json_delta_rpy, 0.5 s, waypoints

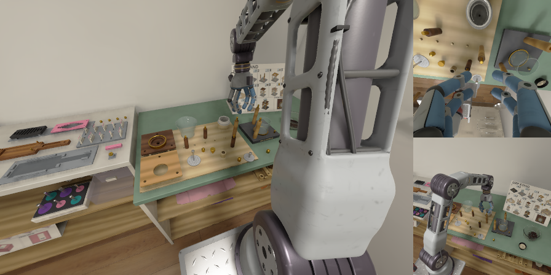R 780 -154 992, -25 -4 -97, 17 -99 0, 36, tips 18 -26 147, 18 26 147, -18 26 146, -18 -25 146. Head -18 43. Camera 315 164 1313, 70 -23 -68, -31 -95 0

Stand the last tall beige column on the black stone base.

{"arm": {"position": {"x": 1.3, "y": 0.4, "z": -80.6}, "rotation": {"roll": 0.1, "pitch": 0.1, "yaw": -0.1}, "thumb": {"thumb_x": 0.0, "thumb_y": -0.3, "thumb_z": 0.1}, "index": {"index_x": 0.0, "index_y": 0.6, "index_z": 0.3}, "middle": {"middle_x": 0.0, "middle_y": -0.2, "middle_z": -0.3}, "ring": {"ring_x": 0.0, "ring_y": -0.3, "ring_z": 0.1}}, "head": {"pan": -0.2, "tilt": 0.0}}
